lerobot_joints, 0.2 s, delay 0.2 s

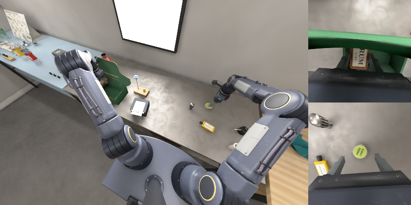R joints 0 55 -1 67 -16 58 -69, 609 -189 88, 2 10 -99, 97 -23 0, 84. L joints 47 37 -11 62 0 61 -55, 397 659 129, 10 0 -99, 0 -100 0, 51. Torso joints 584. Base. Head 25 57. Camera 37 31 734, 49 23 -84, 43 -90 0
{"right_j1.pos": -0.3, "right_j2.pos": 55.0, "right_j3.pos": -1.0, "right_j4.pos": 66.9, "right_j5.pos": -15.7, "right_j6.pos": 57.5, "right_j7.pos": -68.8, "right_grip.pos": 76, "left_j1.pos": 46.7, "left_j2.pos": 37.5, "left_j3.pos": -10.8, "left_j4.pos": 62.0, "left_j5.pos": -0.1, "left_j6.pos": 61.3, "left_j7.pos": -55.3, "left_grip.pos": 47, "t1.pos": 583.6, "forward.pos": 0.0, "left.pos": 0.0, "turn_left.pos": 0.0, "pan.pos": 25.3, "tilt.pos": 57.3}

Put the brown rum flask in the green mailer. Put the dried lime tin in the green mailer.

{"right_j1.pos": 0.0, "right_j2.pos": 56.0, "right_j3.pos": -1.0, "right_j4.pos": 66.9, "right_j5.pos": -15.8, "right_j6.pos": 56.6, "right_j7.pos": -68.8, "right_grip.pos": 76, "left_j1.pos": 46.7, "left_j2.pos": 37.5, "left_j3.pos": -10.8, "left_j4.pos": 61.9, "left_j5.pos": -0.1, "left_j6.pos": 61.3, "left_j7.pos": -55.3, "left_grip.pos": 39, "t1.pos": 583.5, "forward.pos": 0.0, "left.pos": 0.2, "turn_left.pos": 0.0, "pan.pos": 25.2, "tilt.pos": 57.3}
